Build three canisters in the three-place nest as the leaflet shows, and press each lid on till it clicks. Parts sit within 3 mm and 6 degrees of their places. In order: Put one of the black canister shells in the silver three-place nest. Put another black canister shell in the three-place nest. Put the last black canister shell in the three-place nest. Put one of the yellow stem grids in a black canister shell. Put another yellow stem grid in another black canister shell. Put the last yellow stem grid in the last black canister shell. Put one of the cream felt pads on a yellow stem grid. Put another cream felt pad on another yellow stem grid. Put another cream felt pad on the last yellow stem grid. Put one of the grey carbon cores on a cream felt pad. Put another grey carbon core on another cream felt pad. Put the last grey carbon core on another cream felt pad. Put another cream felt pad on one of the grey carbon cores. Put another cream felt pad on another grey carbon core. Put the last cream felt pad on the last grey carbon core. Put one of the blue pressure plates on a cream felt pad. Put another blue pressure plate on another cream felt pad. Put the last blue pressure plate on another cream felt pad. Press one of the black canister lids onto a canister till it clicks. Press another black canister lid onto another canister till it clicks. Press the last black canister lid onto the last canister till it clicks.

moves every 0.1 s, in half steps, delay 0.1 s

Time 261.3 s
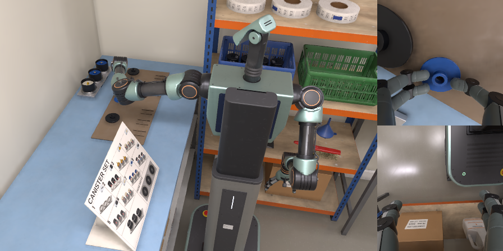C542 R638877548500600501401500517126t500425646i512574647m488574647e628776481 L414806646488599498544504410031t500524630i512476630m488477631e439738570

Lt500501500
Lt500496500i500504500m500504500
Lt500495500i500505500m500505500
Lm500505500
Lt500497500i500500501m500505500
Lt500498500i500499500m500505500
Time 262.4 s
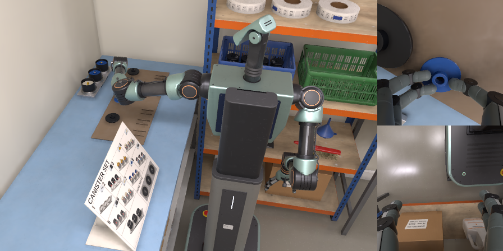C542 R638877548500600501401500517126t500425646i512574647m488574647e628776481 L414806646488599498544504410021t500522629i512479630m488488631e439738570

Lt500498500i500501500m500501499
Lt500496499i500502500m500501498
hold
Lm500501499
hold
Lm500501500
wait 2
Lt500498500i500502500
hold
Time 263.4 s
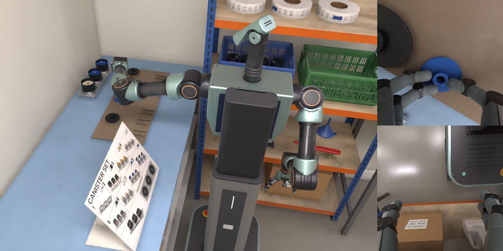C542 R638877548500600501401500517126t500425646i512574647m488574647e628776481 L414807646488599499544504410017t500519629i512480630m488490630e439738570

L500500500
hold
Lm500501500
Lt500498500
hold
L500492500i500501500m500502500
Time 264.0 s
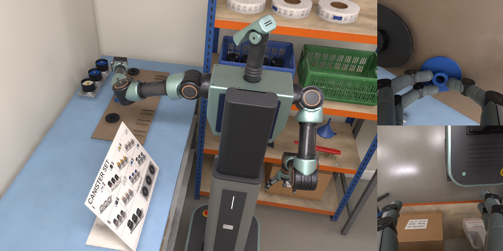C542 R638877548500600501401500517126t500425646i512574647m488574647e628776481 L414807646488599498544504410015t500518629i512481630m488491630e439739570

L499480499t500498499
L487466496500506500500t500498499i500502500
L470458492500516500500
L452454488499524499500t500498499i500503499
L438452485497528497500
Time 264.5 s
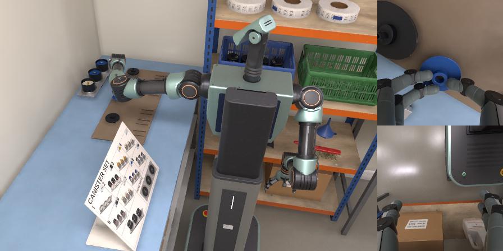C542 R638877548500600500401500517126t500425646i512574647m488574647e628776481 L410801646488599499539504408014t500517629i512481630m488492630e437732570

L430452485499532496500t500498500
L428452486500534497500
L431456486500534500500
L432458485501534501500
L432460485503532503500m500502500
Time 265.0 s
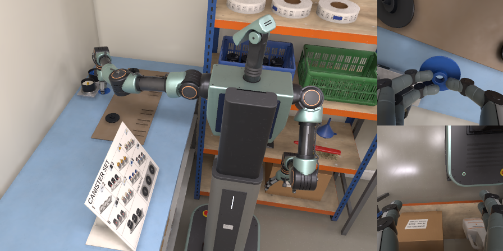C542 R638877548500600501401500517126t500425646i512574647m488574647e628776481 L392789642490600501511502401013t500517630i512482630m488492630e436727572

L435460485503530506500t500498499
L446468488501526504500
L461476491500520503500t500497498i500503499
L477484494499514501500
L490492496t500497499
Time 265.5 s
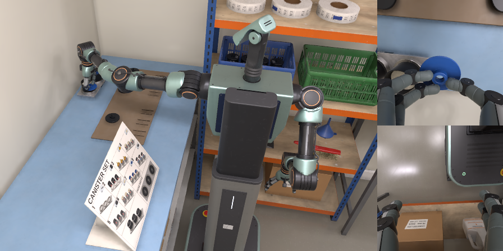C542 R638877548500600501401500517126t500425646i512574647m488574647e628776481 L377781639490599506486504401013t500517629i512482630m488493631e439727579

Lm500501499
L501496499t500498499
L501496499501500501500
hold
hold
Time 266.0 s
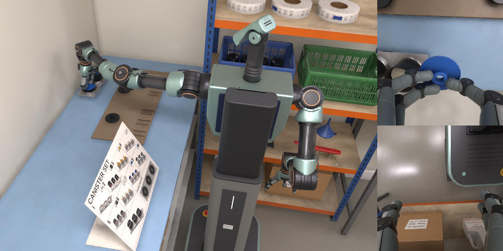C542 R638877548500600501401500517126t500425646i512574647m488574647e628776481 L375780639490599506483504401012t500517629i512482630m488493630e440727581

hold
B504502500
B515507500
B529515500
B541521500
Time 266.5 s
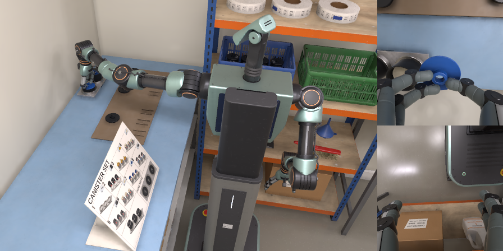C542 R638877550500600501401500517126t500425646i512574647m488574647e628776484 L375779640489599506483505402012t500517629i512482630m488493630e439727583

B545523500
B542521500
B533517500
B517509500
hold
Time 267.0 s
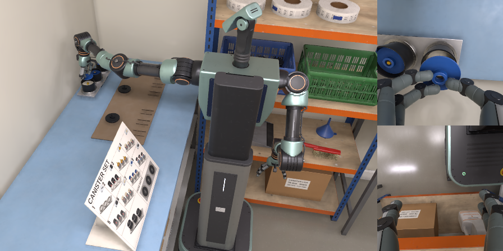C542 R630877574500600500401500517126t500425646i512574647m488574647e620776506 L367781665490599505483503401012t500517629i512482630m488493630e432727606

hold
hold
hold
hold
hold
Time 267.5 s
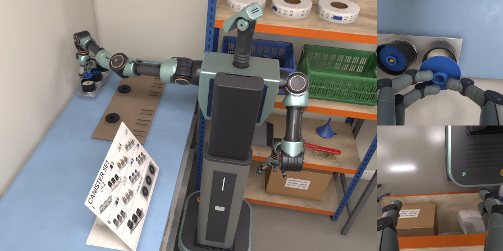C542 R630877574500600501401500517126t500425646i512574647m488574647e620776507 L367780664489599506483504402012t500517629i512482630m488493630e431727607

hold
hold
hold
hold
L501508499
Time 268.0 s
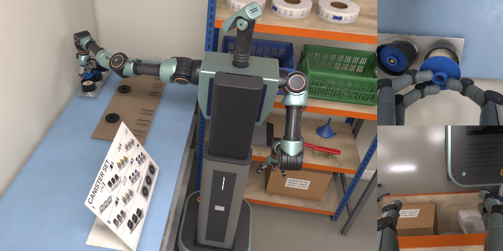C542 R630877574500600501401500517126t500425646i512574647m488574647e620776507 L367780665489599506483504401012t500517629i512482630m488493630e431727607

L501516499
L503518497
L503510497
L503504497
hold
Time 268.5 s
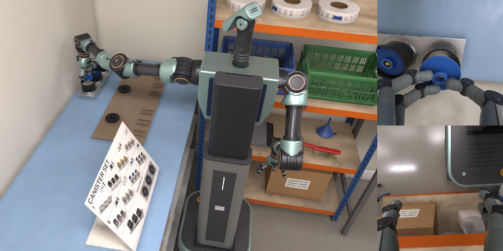C542 R630877574500600501401500517126t500425646i512574647m488574647e620776507 L367784665489599506483504401012t500517629i512482630m488493630e431728607

hold
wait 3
L503496497
hold
Lm500500501
hold
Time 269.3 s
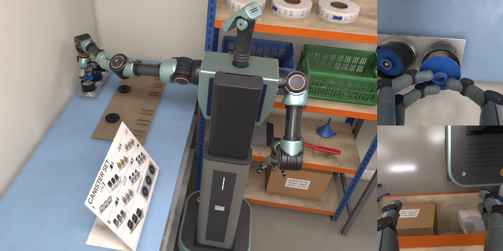C542 R630877574500600501401500517126t500425646i512574647m488574647e620776507 L367784664489599506483504401012t500517629i512482630m488493630e431728606

hold
L499506499501500504500
L499516499500500508500
L500526497
L501528499
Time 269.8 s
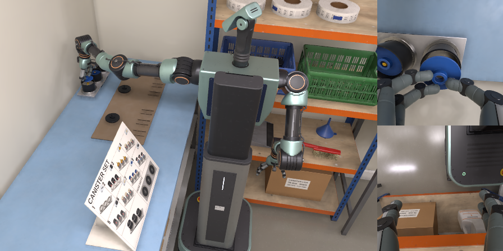C542 R630877574500600501401500517126t500425646i512574647m488574647e620776507 L366786664486599506483504401013t500517629i512482630m488493631e431729605

L501522499
L501512499501500501500t500498499m500501499
Lt500499500i500501500m500500499
L503498497t500501500i500499500m500499500
Lt500502500i500498500m500497501
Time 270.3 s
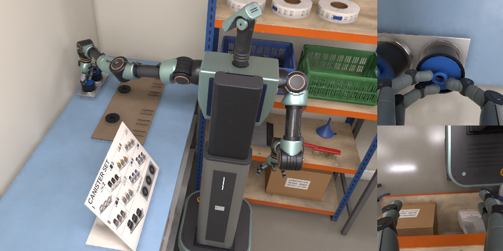C542 R630877574500600501401500517126t500425646i512574647m488574647e620776507 L366791665485599506483503401013t500517629i512482630m488493631e431731605

Lt500504500i500496500m500496501
Lt500505500i500495500m500495501
Lt500505500i500495500m500487500
Li500499500
Li500502500m500491499
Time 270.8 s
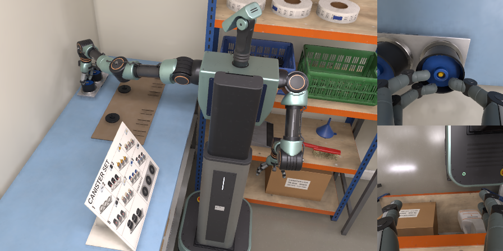C542 R630877574500600501401500517126t500425646i512574647m488574647e620776507 L366791665485599506483504401024t500522630i512476631m488487632e431731604

hold
hold
hold
R501496499 L501494499
R501488499e500488500 L501486499t500499500e501490504
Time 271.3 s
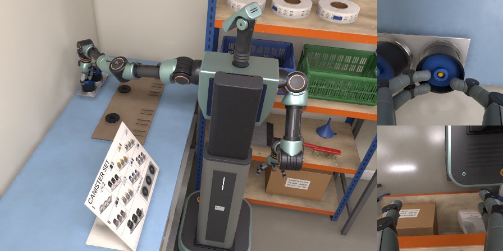C542 R630877574500600501401500517126t500425646i512574647m488574647e620776507 L366791665485599506483504401029t500524630i512478631m488478631e431731604

R501476499e499474501 L503472497e503476503
R500464500e499462501 L503460497e501462501
R500452500e499456499 L503450497e500456500
R501446499e499454496 L501444499e499454499
R501446499e501454496 L501444499e499454499
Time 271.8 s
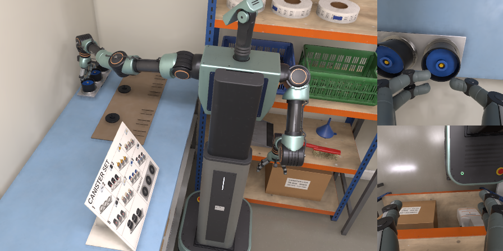C542 R630868574500600501401500517126t500425646i512574647m488574647e620769507 L366782665485599506483504401028t500523630i512478631m488478631e431724605

R501454499e499458499 L503452497e500456500
R501458499e500458500 L503456497e501458501
R501458499e499458501 L503456497e501458501
R501458499e499458501 L504456499e501458501
R501460499e499458501 L503456497e501458501
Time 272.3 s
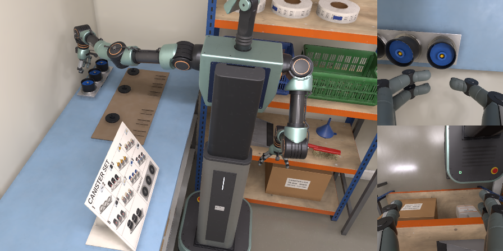C542 R630855574500600501401500517126t500425646i512574647m488574647e620757507 L366770665485599506483504401028t500523630i512478631m488478631e431712604

R501456499e499456501 L503452497e501456501
R501454499e499456501 L501452499e501456501
R501456499e499456501 L501454499e501458501
R501458499e499458501 L503456497e501458501
R500460500e499458501 L503458497e501458501
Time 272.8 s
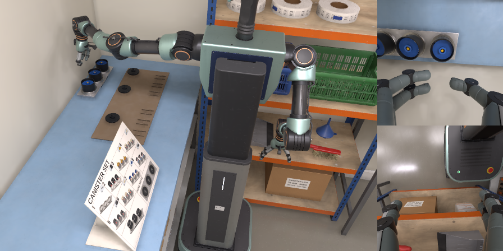C542 R630844574500600500401500517126t500425646i512574647m488574647e620746507 L366758665485599506483504401028t500523630i512478631m488478631e431700604

R500466500e499460504 L503462497e503460503
R501478499e499470504 L503476497e503472503
hold
L501496499
hold
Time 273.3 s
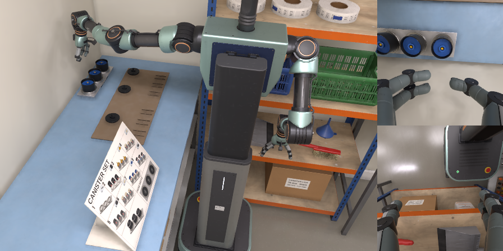C542 R630838574500600501401500517126t500425646i512574647m488574647e620737508 L366752664485599506483504401028t500523630i512478631m488478631e431692605

hold
R501498499
L506498497t500501500i500499500m500499500
L514506497
L524516496
L535526493
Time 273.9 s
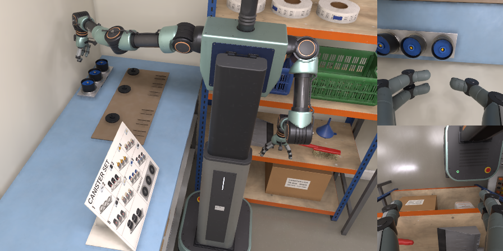C542 R630838574500600500401500517126t500425646i512574647m488574647e620737507 L368754665485599506483504401029t500524630i512478631m488477631e431692603

L543534492500500497500
L557544492500500494500
L568556493497500491500
L577564490496500493500
L581568491497498494500
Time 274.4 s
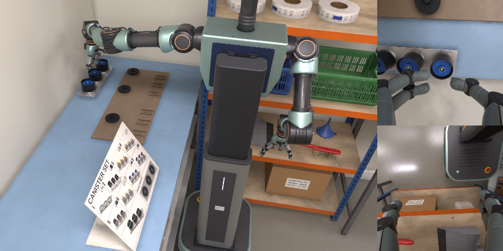C542 R630838574500600501401500517126t500425646i512574647m488574647e620737507 L382766663488599505483503401030t500524630i512477631m488477631e427688594

L579566490
L577564490501500499500
L569558491504500501500
L564552491504500501500
L550540494
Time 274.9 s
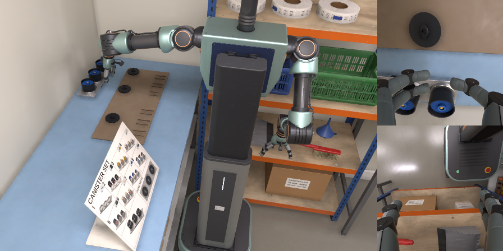C542 R630838574500600501401500517126t500425646i512574647m488574647e620737507 L401784661489599505484503401030t500524630i512477631m488477631e427690590

L538530496501500499500
L523516498
L511506497
hold
hold
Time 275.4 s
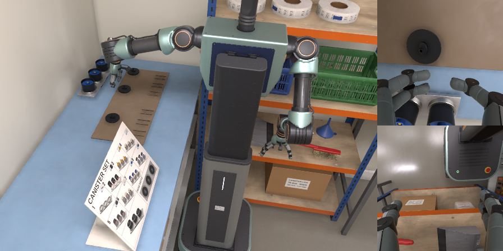C542 R630838574500600501401500517126t500425646i512574647m488574647e620737507 L408790661489599506484504401030t500524630i512477631m488477631e428696587

hold
B496499500
B485497500
B472494500
B459491500
B449489500
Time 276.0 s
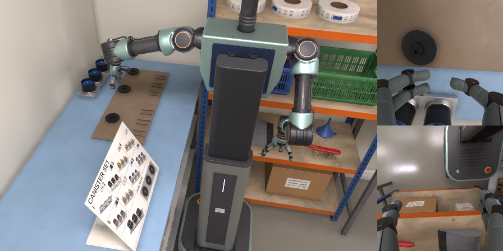C542 R630838570500600500401500517126t500425646i512574647m488574647e620737501 L408791657489599505484503401030t500524630i512477631m488477631e428696581

B442487500
B439487501
B440487501
B442487500
B447488500
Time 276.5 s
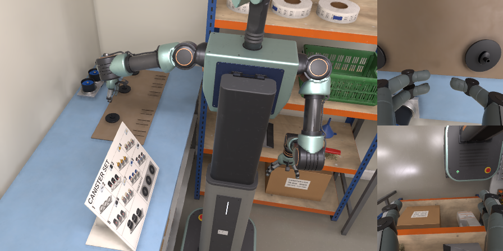C542 R631838537500600501401500517126t500425646i512574647m488574647e622737471 L410790623489599506484504401030t500524630i512477631m488477631e429696550

B456491500
B468493500
B481496500
hold
hold
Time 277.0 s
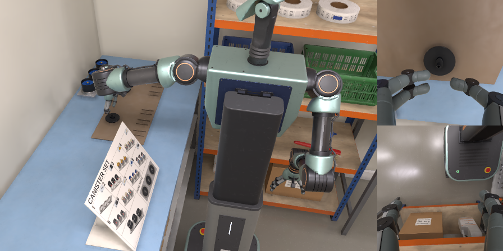C542 R632838515500600501401500517126t500425646i512574647m488574647e623737450 L411789601489599506484505401030t500524630i512477631m488477631e430697529

hold
hold
hold
hold
hold
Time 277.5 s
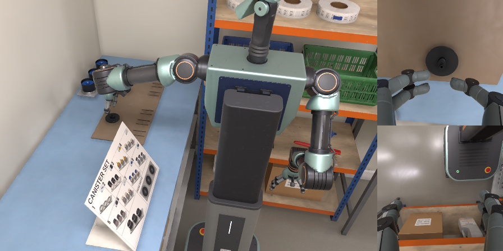C542 R632838517500600500401500517126t500425646i512574647m488574647e623737450 L410790603489599506484504401030t500524630i512477631m488477631e430697529

hold
hold
hold
L501508499
L503516500
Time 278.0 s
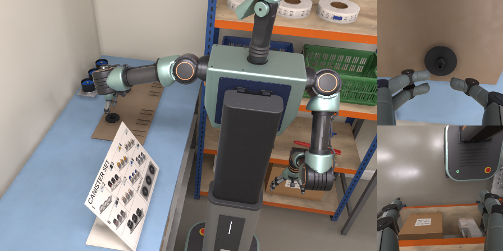C542 R632838517500600500401500517126t500425646i512574647m488574647e623737450 L410790603489599506484504401030t500524630i512477631m488477631e430697529

L504518501
L503512500
L503506500
hold
hold
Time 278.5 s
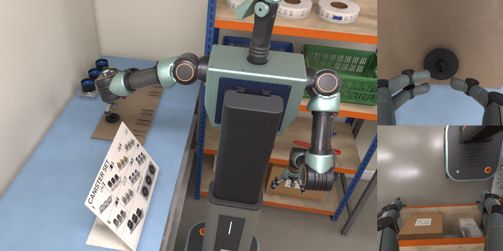C542 R632838517500600501401500517126t500425646i512574647m488574647e623737450 L411794603490599506484504401030t500524630i512477631m488477631e433703529

hold
L501512499500508500500
L500528497500514500500
L501536499500510500500
L500538500
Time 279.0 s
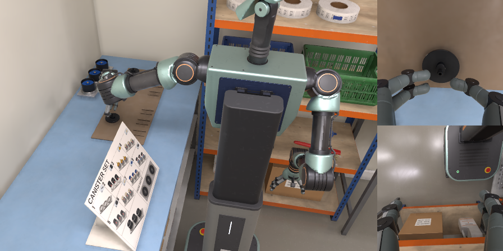C542 R632838517500600501401500517126t500425646i512574647m488574647e623737450 L411797603490599506479504402030t500524630i512477631m488477631e434707529

L503530500
L503520497
L501508499
hold
hold
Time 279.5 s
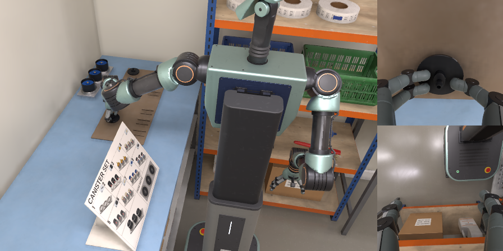C542 R632838517500600501401500517126t500425646i512574647m488574647e623737450 L411804603490599506478504403030t500524629i512478630m488477631e439715530

Lt500496500i500504500m500504500
Lt500495500i500505500m500505500
Lm500505500
Lt500497500i500505500m500505500
Lt500498500i500505500m500505500
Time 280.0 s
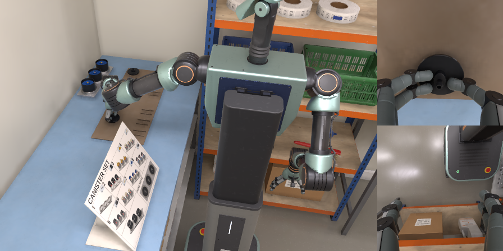C542 R632838517500600501401500517126t500425646i512574647m488574647e623737450 L411804603490599506478504403022t500520629i512481630m488481631e439715530

Lt500498500m500505500
Lt500497500i500499500m500505500
Lt500496500m500505500
Lt500501500m500505500
Lt500501500i500500501m500501500
